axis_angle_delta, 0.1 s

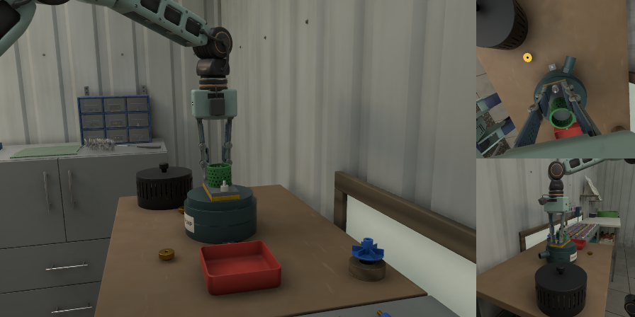R 560 236 129, 0 0 -100, 100 -1 0, 30. Camera 409 -653 326, 22 96 -19, 97 -23 -2

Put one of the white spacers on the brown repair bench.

position: 0.0 0.0 0.1; gripper: 1.1
